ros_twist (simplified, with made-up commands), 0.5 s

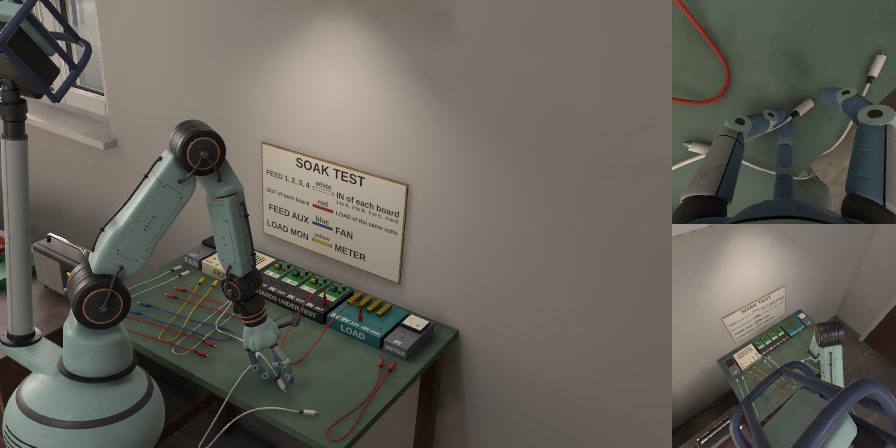R 266 -240 24, 8 -33 -94, -95 -32 3, 31, tips 0 -7 146, 48 27 146, -6 5 146. Base. Camera -796 -1133 1131, 74 51 -45, 58 -81 3

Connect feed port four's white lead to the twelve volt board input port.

twist: {linear: {x: 0.002, y: 0.006, z: 0.007}, angular: {x: -0.51, y: 0.17, z: -0.04}}
gripper: {position: 0.029}
thumb: {thumb_x: 0.000, thumb_y: 0.000, thumb_z: 0.000}
index: {index_x: 0.000, index_y: 0.000, index_z: 0.000}
middle: {middle_x: 0.000, middle_y: 0.000, middle_z: 0.000}
cmd_vel: {linear: {x: 0.000, y: 0.000}, angular: {z: 0.000}}
